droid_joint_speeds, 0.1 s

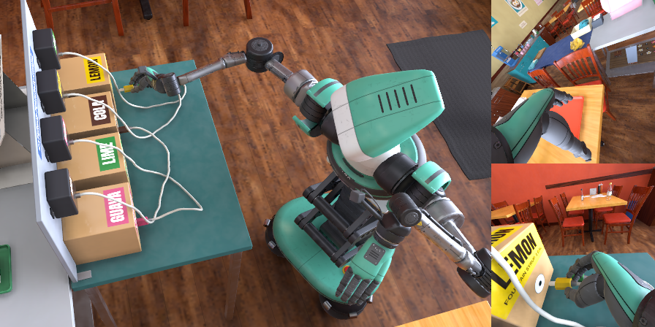R joints 131 96 -114 88 -147 79 -40, 470 -761 58, 54 -42 -73, -60 -80 2, 15, tips 15 31 124, 25 62 125, 6 60 127, -10 43 56, -22 42 51. L joints 145 62 -78 107 88 -108 55, 488 269 320, 0 0 -100, -97 -24 0, 96, tips 15 12 123, 21 -106 124, 4 -106 125, -13 -107 122, -28 -104 102. Torso joints 113. Base. Camera 1030 405 1457, -40 -39 -83, -77 64 6

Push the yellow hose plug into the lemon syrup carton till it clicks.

[-0.04, -0.15, -0.01, -0.19, 0.07, -0.08, 0.03, 1.00, 0.000, 0.000, 0.000, 0.000, 0.000, 0.000, 0.000, 0.000, 0.000, 0.000, 0.000, 0.000, 0.000, 0.000, 0.000, 0.00, 0.00, 0.00, 0.00, 0.00, 0.00, 0.00, 0.00, 0.000, 0.000, 0.000, 0.000, 0.000, 0.000, 0.000, 0.000, 0.000, 0.000, 0.000, 0.000, 0.000, 0.000, 0.000, 0.000, 0.000, 0.000, 0.00]
